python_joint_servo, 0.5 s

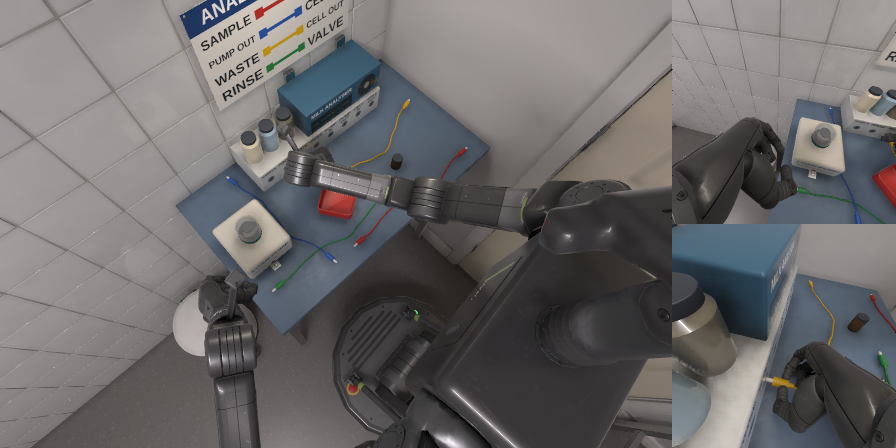R joints 42 -1 -34 59 -14 -98 138, 590 -153 27, 46 6 -89, -21 -96 -17, 2, tips 18 34 106, 19 57 107, 6 45 62, -11 43 56, -22 42 51. L joints 16 47 -14 131 43 -81 81, 421 206 198, 12 -59 -80, -89 -42 17, 9, tips 17 -30 106, 18 -64 108, 6 -44 75, -10 -40 67, -22 -39 60. Torso joints 371. Base. Camera 160 215 958, 25 -28 -93, -74 -67 1
right.servo_j([0.738, -0.021, -0.600, 1.030, -0.250, -1.711, 2.416])
right.gripper.move(0.002)
right.move_thumb(0.018, 0.034, 0.106)
right.move_index(0.019, 0.057, 0.107)
right.move_middle(0.006, 0.045, 0.062)
right.move_ring(-0.011, 0.043, 0.056)
right.move_little(-0.022, 0.042, 0.051)
left.servo_j([0.287, 0.818, -0.242, 2.280, 0.759, -1.421, 1.413])
left.gripper.move(0.009)
left.move_thumb(0.017, -0.030, 0.106)
left.move_index(0.018, -0.064, 0.108)
left.move_middle(0.006, -0.044, 0.075)
left.move_ring(-0.010, -0.040, 0.067)
left.move_little(-0.022, -0.039, 0.060)
torso.move(0.371)
base.move(0.000, 0.000, 0.000)

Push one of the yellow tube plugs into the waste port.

right.servo_j([0.763, -0.030, -0.600, 0.987, -0.243, -1.693, 2.417])
right.gripper.move(0.000)
right.move_thumb(0.019, 0.043, 0.101)
right.move_index(0.020, 0.048, 0.102)
right.move_middle(0.006, 0.045, 0.063)
right.move_ring(-0.011, 0.044, 0.055)
right.move_little(-0.021, 0.041, 0.051)
left.servo_j([0.287, 0.817, -0.242, 2.278, 0.758, -1.419, 1.411])
left.move_thumb(0.017, -0.029, 0.107)
left.move_index(0.017, -0.064, 0.108)
left.move_ring(-0.010, -0.041, 0.066)
left.move_little(-0.021, -0.039, 0.059)
